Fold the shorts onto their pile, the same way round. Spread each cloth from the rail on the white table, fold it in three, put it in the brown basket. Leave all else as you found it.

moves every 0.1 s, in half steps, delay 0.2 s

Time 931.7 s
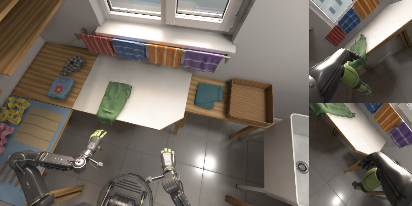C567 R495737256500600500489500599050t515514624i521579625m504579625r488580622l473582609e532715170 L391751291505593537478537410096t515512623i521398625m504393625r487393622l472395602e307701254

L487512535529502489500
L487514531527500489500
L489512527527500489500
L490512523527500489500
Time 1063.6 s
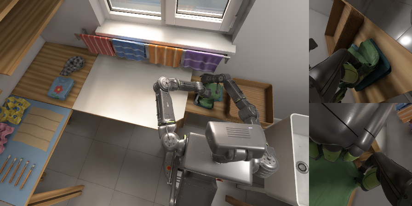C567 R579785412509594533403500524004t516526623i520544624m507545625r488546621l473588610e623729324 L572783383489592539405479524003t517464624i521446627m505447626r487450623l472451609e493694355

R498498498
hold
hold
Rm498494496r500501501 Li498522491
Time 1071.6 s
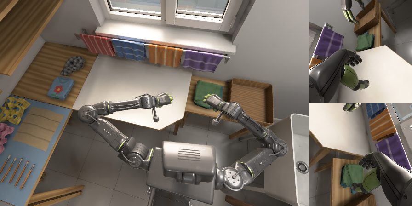C567 R570732339518596521430497572060t515509624i521584625m504585626r488585622l473587609e636712272 L496729345493596527405502470060t515491624i521416625m504416625r488415622l472413609e403675308

R506500503515474489500 L521500512518524502500
R506498503515476489500 L521500512518524502500
R508498503515476489500 L519500512518524502500
R508500503515476489500 L517502512516524504500
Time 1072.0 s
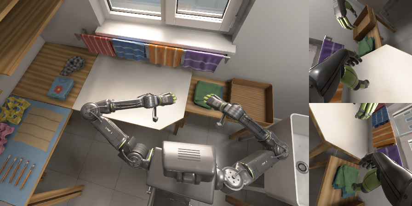C567 R571732340521592533419497559060t515509624i521584625m504585626r488585622l473587609e638713270 L500730348497592539401502486060t515491624i521416625m504416625r488415622l472413609e404675310

R507500505513476489500 L519502512516524504500e515494513
R507500505513476489500 L519502514518524502500e511494509
R507500505515476489500 L517500514518524502500
R507498507515476489500 L515502513518524502500
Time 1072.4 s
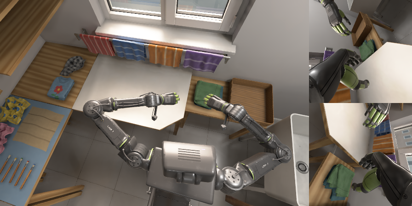C567 R573732343521585548409500540060t515509624i521584625m504585626r488585622l473587609e640713266 L505730352503585553400499507060t515491624i521416625m504416625r488415622l472413609e408674314

R507498507515476489500 L515502515518524502500
R507500507515476489500 L516502517518524502500
R507500507515476489500 L515502515518524502500
R507500509515476487500 L515502515516524503500
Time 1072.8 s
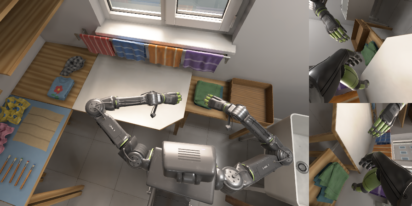C567 R574732345518577561403504522060t515509624i521584625m504585626r488585622l473587609e641714263 L509731357512577563403495525060t515491624i521416625m504416625r488415622l472413609e410674316

R507500509513478487500 L513502515516524504500
R507500509513476489500 L514502517518524504500
R507500509515476489500 L513502515518524502500
R507500509515476489500 L511502515518524502500
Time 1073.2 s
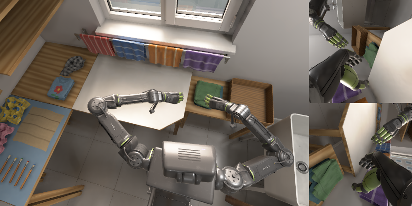C567 R576732348512569572401512505060t515509624i521584625m504585626r488585622l473587609e641714261 L513731361522569569410487541060t515491624i521416625m504416625r488415622l472413609e412675318

R505500512515476489500 L512502517518524502500
R503500512515476489500 L512504519518524502500
R503500512515478487500 L512502519518524504500
R503500512514484483500 L512502517521518508500e517496512
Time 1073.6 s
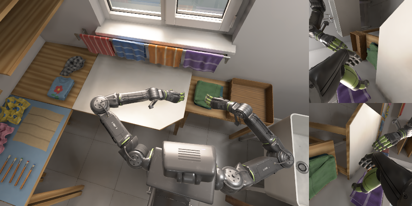C567 R577732351503560580403521488060t515509624i521584625m504585626r488585622l473587609e641715261 L516732365534560573419479555060t515491624i521416625m504416625r488415622l472413609e413678320

R501500512514492479500 L511504515523508512500
R499500512514498475500 L511502515523502514500
R499502512514502475500 L513504515524498516500
R497502514516504474500 L514504517526498518500
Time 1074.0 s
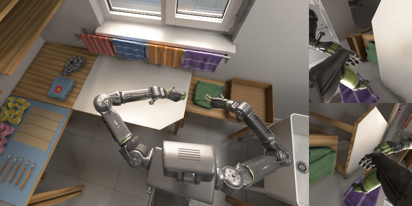C567 R577732354505550586409537484060t515509624i521584625m504585626r488585622l473587609e640715263 L519733369535550579426463557060t515491624i521416625m504416625r488415622l472413609e418675323

R497502514516504472500 L514504517528498518500
R499502516516502472500 L512504517526496516500
R497504516516502474500 L512504517526496516500
R497504516514504475500 L514504517528498516500
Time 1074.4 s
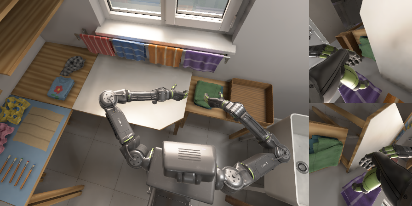C567 R578733358516537591418556491060t515509624i521584625m504585626r488585622l473587609e638715267 L522734374527538588431444546060t515491624i521416625m504416625r488415622l472413609e425674327

R498504518514504473500 L512504517528498516500
R500504518516504472500 L512504517526498516500
R500506518516502474500 L512506517526498516500
R500506520516502474500 L512506517526498516500e540506516
